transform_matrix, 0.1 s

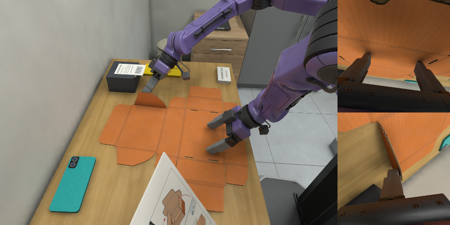R 699 -95 56, 51 43 -74, 0 86 50, 0. L 450 59 21, 66 1 -75, -1 100 0, 93. Base. Camera 514 539 566, 12 -72 -69, -99 -16 0
right matrix: -0.860 -0.002 0.511 0.699 0.256 0.864 0.433 -0.095 -0.443 0.503 -0.743 0.056; gripper: 0.000
left matrix: -0.753 -0.008 0.657 0.450 -0.006 1.000 0.005 0.059 -0.657 0.000 -0.753 0.021; gripper: 0.093
base: 0.000 0.000 0.000

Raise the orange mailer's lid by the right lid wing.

right matrix: -0.863 -0.008 0.505 0.701 0.254 0.857 0.448 -0.091 -0.436 0.515 -0.737 0.045
left matrix: -0.766 0.002 0.643 0.451 0.003 1.000 0.000 0.060 -0.643 0.002 -0.766 0.012; gripper: 0.094
